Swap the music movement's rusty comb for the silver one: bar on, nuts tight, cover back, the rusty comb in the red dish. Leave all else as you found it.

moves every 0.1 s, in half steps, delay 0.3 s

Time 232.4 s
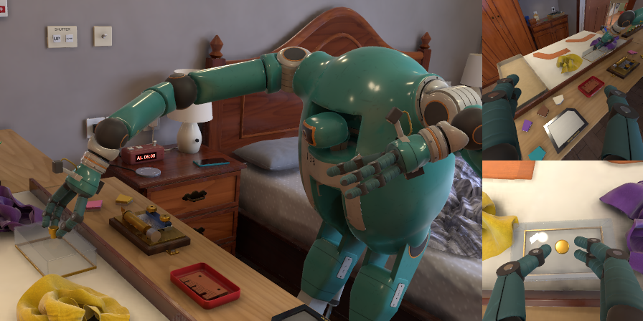C518 R411641539457582463435500576035t500474646i512526647m488526647e467579628 L551583483410542492499517599126t500575645i512426647m488426647e659607500

Rm500495500
Rt500506500i500495500
Rt500506500i500495500m500495500
Rt500505500i500495500m500495500
Rt500501500i500495500m500495500
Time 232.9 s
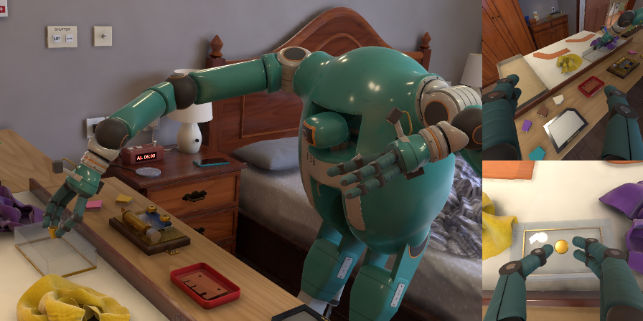C518 R411641540456582463435500576028t500478646i512522647m488524647e467579628 L551584483410542492499517599126t500575645i512426647m488426647e659607501

Ri500495500m500495500
Ri500495500m500495500
Ri500494500m500495500
Ri500499500m500495500
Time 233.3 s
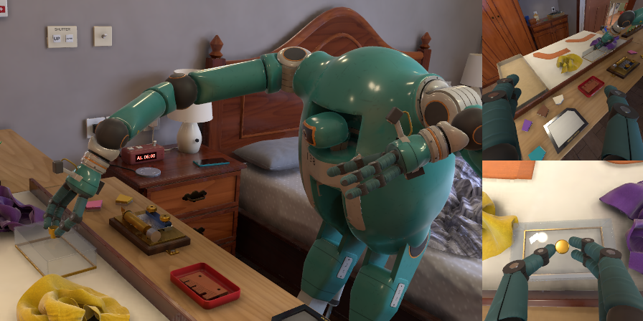C518 R411641539456582463435500576020t500481646i512517647m488520647e467579628 L551584483410542492499517599126t500575645i512426647m488426647e659607501

Rm500495500
Rm500495500
Rm500495500
Rm500495500
Rm500495500
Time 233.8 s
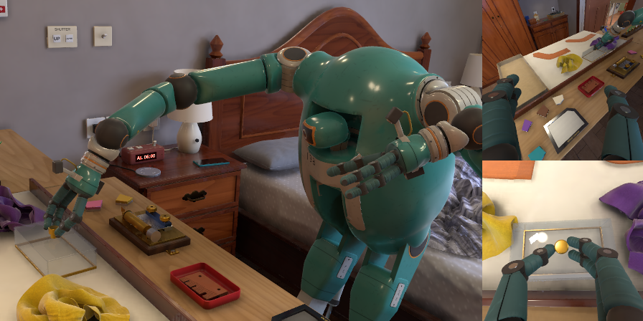C518 R411641540456582463435500576018t500480646i512515647m488515647e467579628 L551584483410542492499517599126t500575645i512426647m488426647e659607500

Rm500498500
Rt500509497i500492497m500495498
Rt500517493i500486495m500489495
Rt500523489i500482492m500484492
Rt500521490m500485493
hold
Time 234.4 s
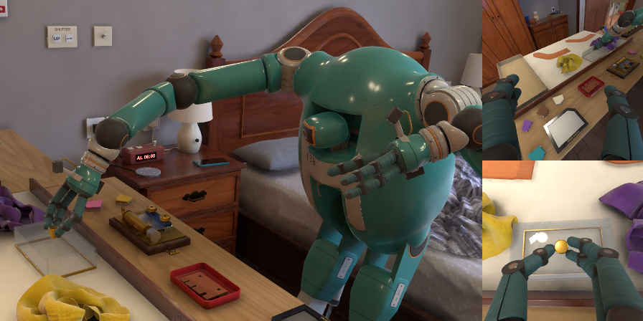C518 R411641540456582463435500576015t500480646i512514647m488511647e467579628 L551584483410542492499517599126t500575645i512426647m488426647e659607500

Rt500520491
hold
R501500502
R501488502
R500472500t500518493i500485494m500488496
R499448498t500515494i500487495m500490496
R502434501t500517493i500485494m500489495
